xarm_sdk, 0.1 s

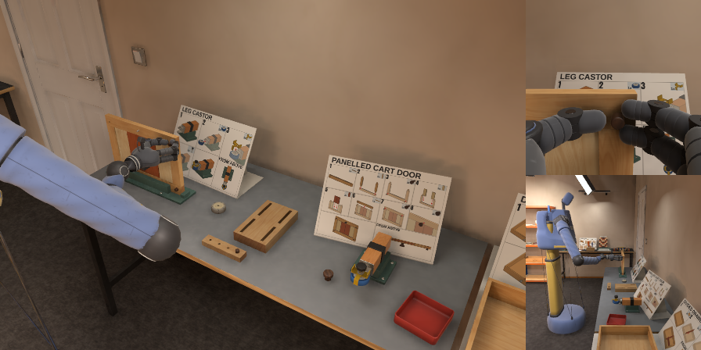R 808 -141 254, 100 2 -4, 2 -100 -6, 15, tips 0 -20 159, 15 18 160, -15 18 160. Base. Camera -260 -1311 1101, 69 48 -54, 56 -83 -2
arm.set_servo_cartesian([808.1, -141.3, 254.3, -126.1, -85.8, -52.8])
arm.set_gripper_position(83)
arm.move_thumb(0.0, -19.6, 158.7)
arm.move_index(15.2, 17.8, 159.9)
arm.move_middle(-15.2, 17.6, 159.8)
base.move(0.0, 0.0, 0.0)

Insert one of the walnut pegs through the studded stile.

arm.set_servo_cartesian([797.3, -141.1, 254.6, -154.6, -87.4, -24.4])
arm.set_gripper_position(105)
arm.move_thumb(0.0, -20.7, 159.0)
arm.move_index(15.2, 21.0, 160.4)
arm.move_middle(-15.2, 20.6, 160.3)
